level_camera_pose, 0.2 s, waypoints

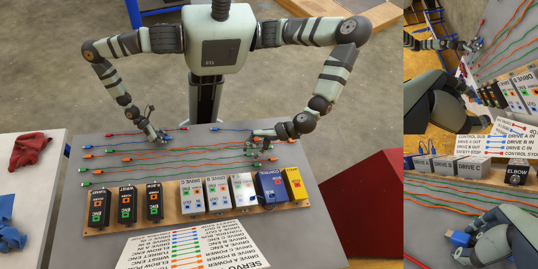R -143 947 508, 74 67 11, 14 0 -99, 16, tips 14 19 105, 13 59 106, 5 37 62, -8 34 56. L 206 692 320, -43 64 -64, 76 -12 -64, 21, tips 12 -16 104, 13 -62 105, 6 -37 62, -8 -34 55. Base. Camera 1778, 4 87 49, 100 -4 0
R464737377574567511514500401016t500500500i500500500m500500500r500500500 L552673330457564436576488436021t500500500i500500500m500500500r500500500 B500500500

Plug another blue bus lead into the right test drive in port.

R464736377573567511515500401004t499509500i500490500m500500499r501500500 L552673330456564436576488436020t500501500r500500498
